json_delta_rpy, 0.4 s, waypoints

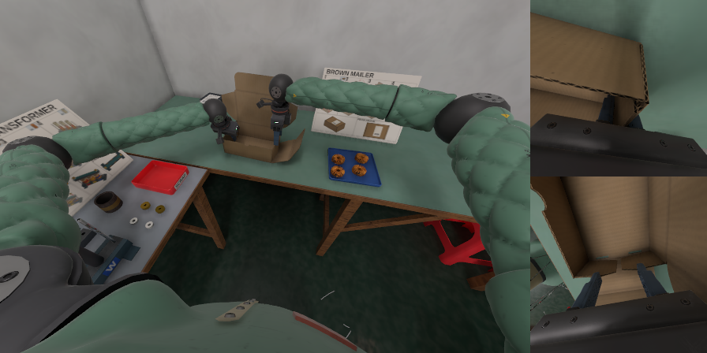R 780 107 87, -1 0 -100, 100 -3 -1, 63. L 801 334 35, 45 -4 -89, 8 100 0, 14. Base. Camera 139 21 551, 65 15 -75, 22 -98 0

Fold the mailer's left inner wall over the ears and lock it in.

{"right": {"position": {"x": 0.2, "y": -0.1, "z": -6.1}, "rotation": {"roll": -0.2, "pitch": -0.2, "yaw": 0.0}, "grip": 0.58}, "left": {"position": {"x": -0.4, "y": 1.6, "z": 0.0}, "rotation": {"roll": -0.1, "pitch": 0.1, "yaw": 0.2}, "grip": 0.00}, "base": {"forward": 0.0, "left": 0.1, "turn_left": 0.0}}
